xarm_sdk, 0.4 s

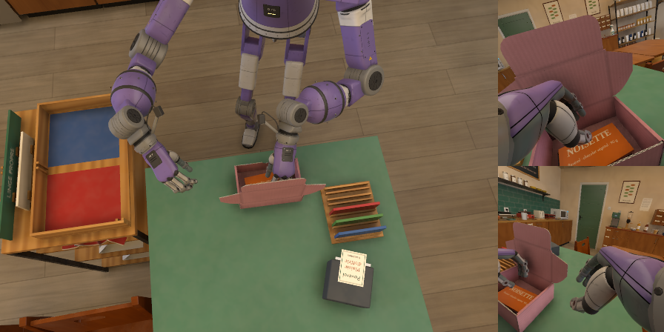R 604 -126 1014, -5 54 -84, 84 48 26, 30, tips 15 24 125, 21 69 125, 4 69 125, -12 70 122. L 547 92 924, 30 -26 -92, -92 -33 -21, 28, tips 15 -25 125, 21 -69 125, 4 -68 125, -13 -69 122. Base. Camera 888 125 2005, -33 -9 -94, -20 98 -2
right.set_servo_cartesian([604.5, -126.3, 1013.9, 162.9, -28.7, 128.1])
right.set_gripper_position(265)
right.move_thumb(14.7, 24.3, 124.5)
right.move_index(20.9, 69.2, 125.4)
right.move_middle(4.1, 69.1, 125.3)
right.move_ring(-12.4, 69.9, 121.7)
left.set_servo_cartesian([547.0, 92.0, 924.0, -166.9, -19.8, -74.9])
left.set_gripper_position(250)
left.move_thumb(15.3, -25.4, 124.7)
left.move_index(20.7, -68.7, 125.4)
left.move_middle(3.8, -68.5, 125.3)
left.move_ring(-12.8, -68.9, 122.0)
base.move(0.0, 0.0, 0.0)

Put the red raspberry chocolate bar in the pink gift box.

right.set_servo_cartesian([604.4, -126.0, 1014.0, 162.9, -28.7, 128.1])
right.set_gripper_position(261)
right.move_thumb(14.7, 24.0, 124.3)
right.move_index(20.9, 68.9, 125.6)
right.move_middle(4.1, 68.3, 124.8)
right.move_ring(-12.4, 70.0, 121.7)
left.set_servo_cartesian([518.3, 154.8, 960.7, -162.1, -19.8, -76.5])
left.set_gripper_position(251)
left.move_thumb(15.3, -25.3, 124.9)
left.move_index(20.7, -69.2, 125.7)
left.move_middle(3.9, -68.5, 125.3)
left.move_ring(-12.7, -69.4, 122.0)
base.move(0.0, 0.2, 0.0)
